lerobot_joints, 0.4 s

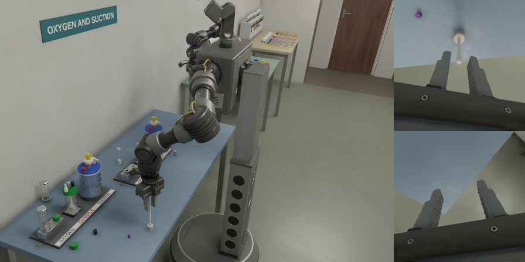R joints 112 66 -120 135 -77 0 -72, 358 -399 284, 0 0 -100, 75 -66 0, 52. L joints 94 115 -129 112 -57 -14 -116, 130 614 125, 0 0 -100, -34 -94 0, 27. Torso joints 883. Base. Camera -400 1608 1052, 30 -84 -46, -93 -36 6
{"right_j1.pos": 112.5, "right_j2.pos": 65.8, "right_j3.pos": -120.2, "right_j4.pos": 134.9, "right_j5.pos": -77.0, "right_j6.pos": -0.1, "right_j7.pos": -71.7, "right_grip.pos": 47, "left_j1.pos": 93.7, "left_j2.pos": 114.6, "left_j3.pos": -129.4, "left_j4.pos": 112.4, "left_j5.pos": -56.7, "left_j6.pos": -14.4, "left_j7.pos": -115.6, "left_grip.pos": 24, "t1.pos": 883.0, "forward.pos": 0.0, "left.pos": 0.0, "turn_left.pos": 0.0}

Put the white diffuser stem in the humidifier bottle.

{"right_j1.pos": 112.5, "right_j2.pos": 65.7, "right_j3.pos": -120.2, "right_j4.pos": 134.9, "right_j5.pos": -77.0, "right_j6.pos": -0.1, "right_j7.pos": -71.7, "right_grip.pos": 47, "left_j1.pos": 93.8, "left_j2.pos": 114.5, "left_j3.pos": -129.7, "left_j4.pos": 112.1, "left_j5.pos": -56.3, "left_j6.pos": -14.4, "left_j7.pos": -115.8, "left_grip.pos": 6, "t1.pos": 883.1, "forward.pos": 0.0, "left.pos": 0.0, "turn_left.pos": 0.0}
